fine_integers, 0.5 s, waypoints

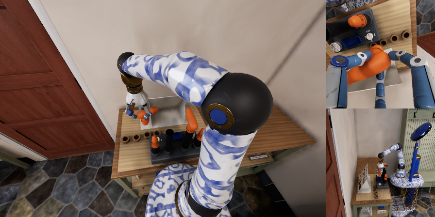R 406 180 342, 1 -2 -100, 73 68 -1, 38, tips 0 -29 146, 23 12 145, -24 13 145. Base. Camera 19 138 779, 68 -11 -73, -16 -99 0
40596,18000,34195,12456,28693,-190,3848,0,-2852,14584,2291,1248,14517,-2400,1262,14534,0,0,0

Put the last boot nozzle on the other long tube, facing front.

36228,13390,38969,3618,31053,-450,2400,0,-2028,14303,1579,673,14218,-1580,502,14137,0,0,1
